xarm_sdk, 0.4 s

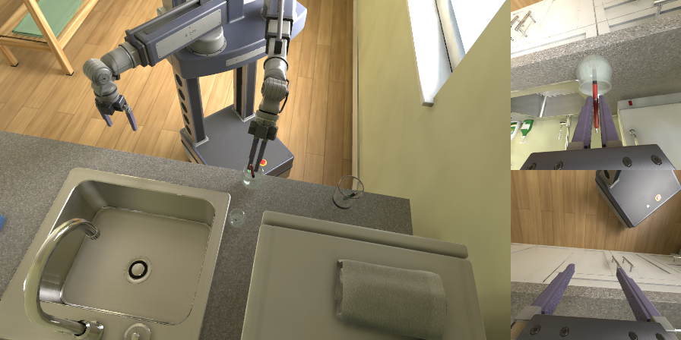R 126 -572 943, 0 0 -100, 72 70 0, 80. L 557 -315 1010, 41 -56 -72, 81 59 0, 11. Camera 962 -656 1856, -40 34 -85, 58 81 5
right.set_servo_cartesian([126.1, -572.1, 943.4, -179.9, 0.1, 134.3])
right.set_gripper_position(850)
left.set_servo_cartesian([556.9, -315.2, 1010.1, 179.9, 43.8, 126.0])
left.set_gripper_position(113)

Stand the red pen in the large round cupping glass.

right.set_servo_cartesian([126.2, -572.2, 936.4, -179.9, 0.1, 134.3])
left.set_servo_cartesian([556.8, -315.0, 1004.8, 179.9, 44.3, 126.0])
left.set_gripper_position(3)
